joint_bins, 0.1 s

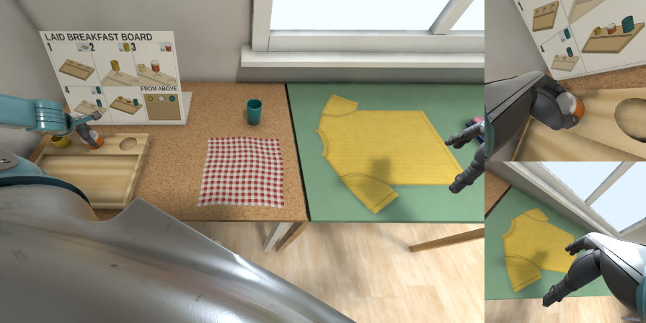R joints 55 45 -36 120 43 -98 46, 502 -239 241, 0 0 -100, 100 0 0, 96, tips 15 -12 123, 21 106 124, 4 106 125. L joints 43 104 -89 102 28 -37 119, 258 674 52, 3 1 -100, -36 -93 -2, 40, tips 15 -19 124, 21 -74 125, 4 -73 125. Torso joints 329. Base. Head 28 57. Camera 122 33 571, 48 25 -84, 47 -88 0

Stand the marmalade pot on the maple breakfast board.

128 128 128 128 128 128 128 255 128 128 128 128 128 128 128 128 128 128 128 128 128 128 128 128 66 128 130 129 128 127 128 128 128 128 128 128 128 128 128 128
